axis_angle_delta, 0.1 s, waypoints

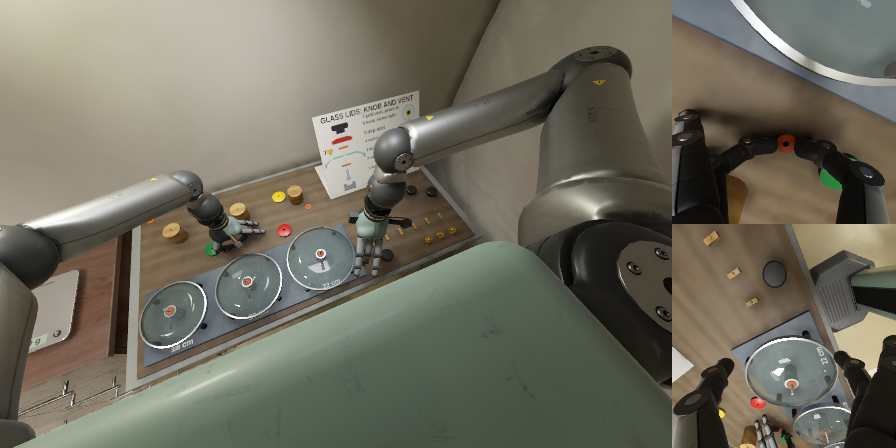R 351 -210 157, 4 8 -100, -92 40 0, 116, tips 0 -68 145, 23 103 129, 0 66 147, -23 103 129. L 567 163 15, 1 0 -100, -34 94 0, 16, tips 0 20 129, 23 -94 136, 0 -14 130, -23 -93 137. Base. Camera 116 -27 734, 47 -20 -86, -38 -92 0

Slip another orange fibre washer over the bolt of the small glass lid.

right position: 0.0 0.0 0.0; rotation: -0.97 -0.25 0.07 0.1; gripper: 11.6; thumb: 0.0 0.0 0.0; index: 0.0 0.0 0.0; middle: 0.0 0.0 0.0; ring: 0.0 0.1 -0.1
left position: -3.5 4.2 4.8; rotation: 0.81 0.51 -0.28 0.8; gripper: 0.1; thumb: 0.0 -0.6 -0.3; index: 0.0 0.7 0.5; middle: 0.0 0.8 -0.4; ring: 0.0 1.0 0.6
base: 0.0 0.0 0.0
